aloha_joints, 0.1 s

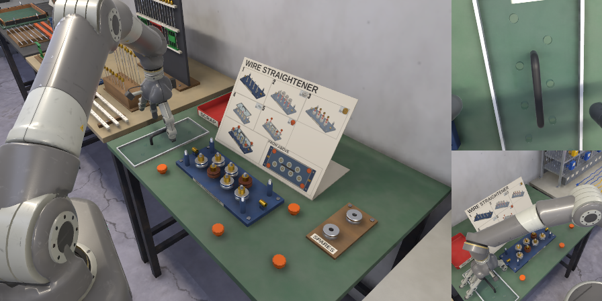R joints -56 58 2 63 -21 69 -52, 447 591 81, 0 0 -100, -1 100 0, 136, tips 0 -81 176, 30 124 157, 0 78 178, -30 125 157. Torso joints 767. Base. Camera 161 -420 725, 37 71 -60, 88 -48 -4
[-0.975, 1.005, 0.032, 1.106, -0.365, 1.209, -0.910, 0.89, 0.000, -0.081, 0.176, 0.030, 0.124, 0.157, 0.000, 0.078, 0.178, -0.030, 0.125, 0.157, 0.767, 0.000, 0.000, 0.000]

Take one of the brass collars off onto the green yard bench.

[-0.952, 0.886, -0.018, 1.276, -0.299, 1.148, -0.696, 0.77, 0.000, -0.073, 0.176, 0.030, 0.124, 0.157, 0.000, 0.066, 0.178, -0.030, 0.125, 0.157, 0.767, 0.000, 0.000, 0.000]
